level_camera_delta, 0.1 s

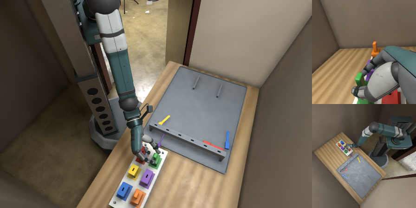R -4 701 252, 71 60 -36, -45 -1 -89, 15, tips 16 26 124, 15 68 126, 6 43 73. Base. Camera 828, 0 81 58, 100 0 0

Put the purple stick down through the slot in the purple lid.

R500492500501499501500t499499500i500500500m500500501 B500500500
